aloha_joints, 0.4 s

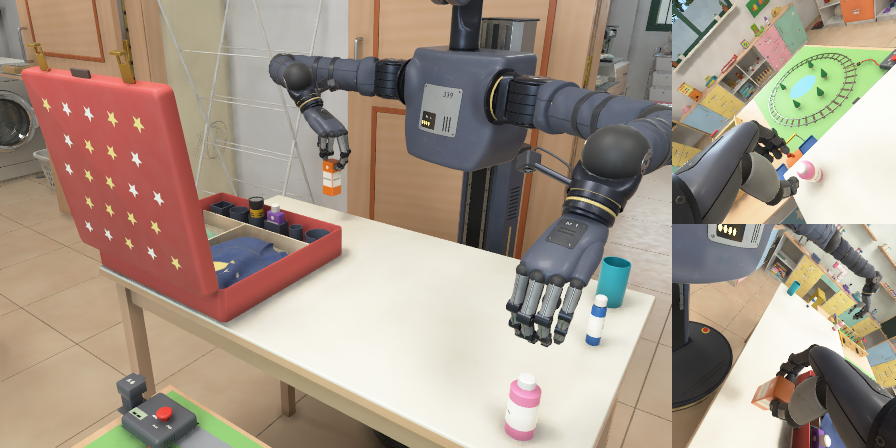R joints 94 60 -88 128 115 -61 -35, 356 -119 157, 0 1 -100, -15 99 1, 30, tips 15 23 124, 24 68 126, 6 69 125, -10 41 58, -22 42 53. L joints 93 75 -87 65 92 -59 -6, 579 609 162, 0 0 -100, -100 -9 0, 35, tips 15 -22 124, 21 -72 125, 4 -72 125, -13 -72 121, -28 -74 109. Torso joints 581. Base. Camera 1120 927 533, -55 -74 -38, -80 60 0
[1.625, 1.312, -1.522, 1.131, 1.606, -1.026, -0.111, 0.37, 0.015, -0.022, 0.124, 0.021, -0.072, 0.125, 0.004, -0.072, 0.125, -0.013, -0.072, 0.121, -0.028, -0.074, 0.109, 1.638, 1.051, -1.539, 2.236, 2.008, -1.063, -0.618, 0.31, 0.015, 0.023, 0.124, 0.024, 0.068, 0.126, 0.006, 0.069, 0.125, -0.010, 0.041, 0.058, -0.022, 0.042, 0.053, 0.581, 0.000, 0.000, 0.000]

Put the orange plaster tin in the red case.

[1.626, 1.313, -1.522, 1.133, 1.605, -1.026, -0.110, 0.37, 0.015, -0.022, 0.124, 0.021, -0.072, 0.125, 0.004, -0.072, 0.125, -0.013, -0.072, 0.121, -0.028, -0.074, 0.109, 1.617, 1.057, -1.487, 2.013, 2.121, -1.219, -0.855, 0.16, 0.016, 0.032, 0.123, 0.023, 0.063, 0.125, 0.006, 0.067, 0.125, -0.010, 0.041, 0.059, -0.021, 0.041, 0.053, 0.581, 0.000, 0.000, -0.001]
